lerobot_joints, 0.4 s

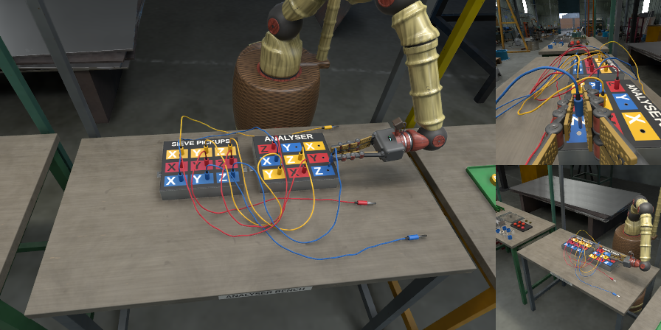R joints -36 38 34 76 -54 99 -26, 537 93 123, 1 -98 -18, -100 -1 0, 13. Torso joints 184. Base. Camera 1162 -270 809, -66 10 -75, 11 99 3
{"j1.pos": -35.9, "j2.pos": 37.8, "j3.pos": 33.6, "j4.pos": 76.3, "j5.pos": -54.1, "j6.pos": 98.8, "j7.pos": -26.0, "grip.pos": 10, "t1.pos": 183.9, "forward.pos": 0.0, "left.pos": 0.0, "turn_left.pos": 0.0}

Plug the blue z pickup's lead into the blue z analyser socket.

{"j1.pos": -35.9, "j2.pos": 37.6, "j3.pos": 34.0, "j4.pos": 76.0, "j5.pos": -54.0, "j6.pos": 98.8, "j7.pos": -26.2, "grip.pos": 0, "t1.pos": 183.9, "forward.pos": 0.0, "left.pos": 0.2, "turn_left.pos": 0.0}
